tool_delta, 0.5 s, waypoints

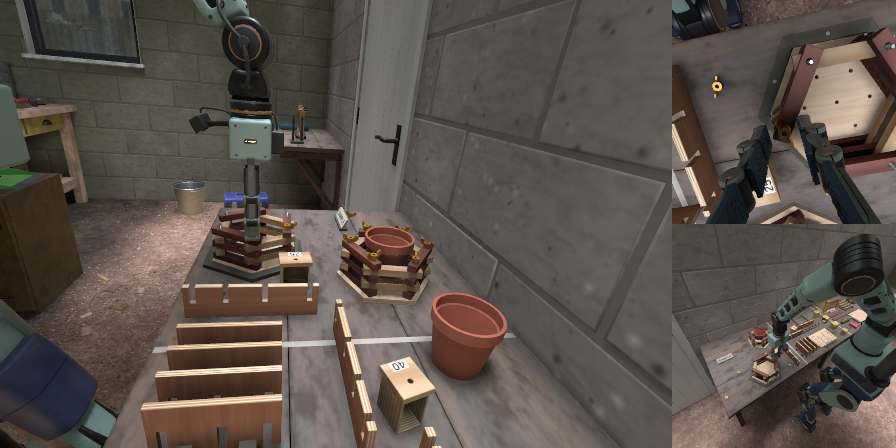R -129 236 540, 0 100 0, -21 0 98, 30. Base. Camera 334, 3 38 92, 100 -8 0

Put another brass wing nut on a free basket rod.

R510486459501500449490 B500500500
